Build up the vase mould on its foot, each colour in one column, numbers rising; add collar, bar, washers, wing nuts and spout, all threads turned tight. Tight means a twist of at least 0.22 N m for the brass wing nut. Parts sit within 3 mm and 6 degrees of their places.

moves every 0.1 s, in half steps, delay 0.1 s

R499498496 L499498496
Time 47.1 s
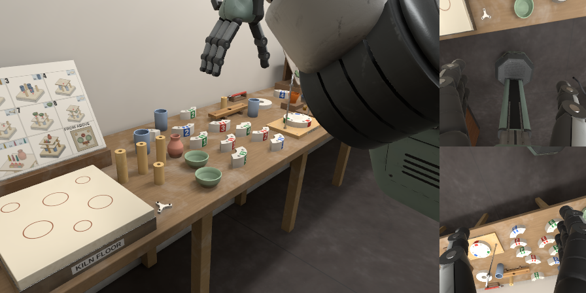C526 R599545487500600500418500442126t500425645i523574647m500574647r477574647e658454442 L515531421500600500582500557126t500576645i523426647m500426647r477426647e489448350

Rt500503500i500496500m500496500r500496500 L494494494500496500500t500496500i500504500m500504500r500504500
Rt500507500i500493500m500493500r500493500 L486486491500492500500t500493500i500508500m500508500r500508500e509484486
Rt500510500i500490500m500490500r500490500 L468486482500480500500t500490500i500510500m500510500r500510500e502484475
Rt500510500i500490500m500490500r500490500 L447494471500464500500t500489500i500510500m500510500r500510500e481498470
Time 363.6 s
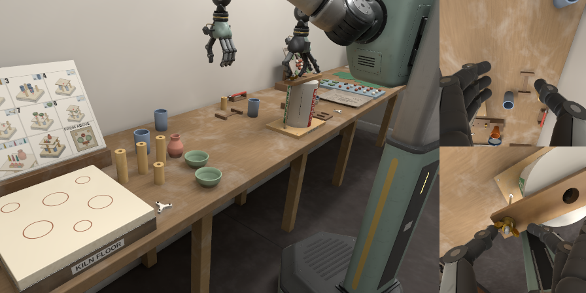C526 R583567572500600500590500543043t500469645i523601630m500529646r477602629e644456599 L504557570500600500426500568064t500542646i523461647m500460647r477461647e518471499

R499502497500490500500t500501499m500496500
R498506495500480500500
R496506492500476500500t500501500m500496501
R496506492500476500500m500496500
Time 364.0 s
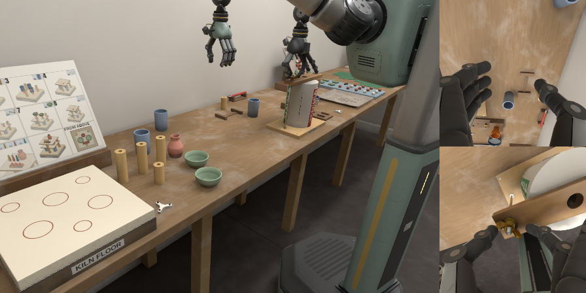C526 R582568572500600500586500550040t500469645i523601630m500526646r477602629e643456598 L504557570500600500426500568064t500542646i523461647m500460647r477461647e518471499

Rm500495500
Rm500495500
Rm500495500
Rm500495500
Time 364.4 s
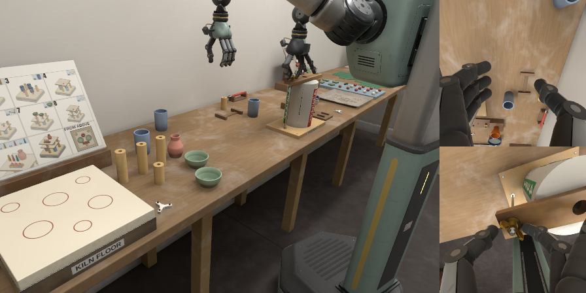C526 R581569571500600500581500559034t500469645i523601630m500521647r477602629e642456597 L504557570500600500426500568064t500542646i523461647m500460647r477461647e518471499

R503498499500498500500m500495500
Rm500495500
Rm500495500
Rm500495500
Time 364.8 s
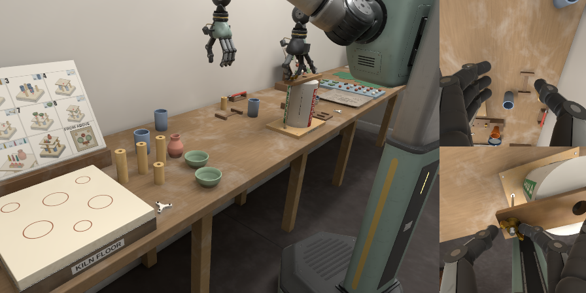C526 R581569571501600500580500560028t500470645i523601630m500515647r477602629e642456597 L504557570500600500426500568064t500542646i523461647m500460647r477461647e518471499

Rt500502500i500501499m500497499
R504500499499504502500t500509498i500499500m500488495r500497503
R503500499499520502500t500517495i500497503m500478488r500494505
R501498498500538500500t500521493i500494505m500471484r500494505
R499496496500556500500i500494505r500494505
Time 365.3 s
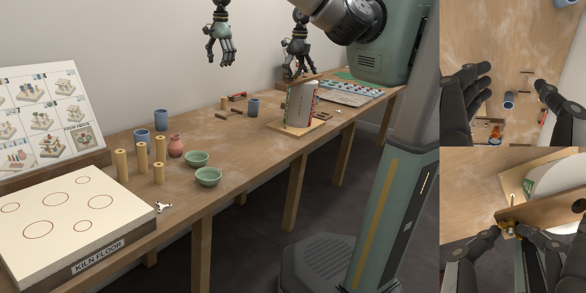C526 R582569571500600500582500557021t500474644i523599632m500512646r477601630e642457598 L504557570500600500426500568064t500542646i523461647m500460647r477461647e518471499

R499496496500570500500t500514495i500493505m500472485r500494505e496512511
R499496497500576500500t500514495r500493505
R499496497500576500500i500497502r500493505
R499496497499576502500m500472484
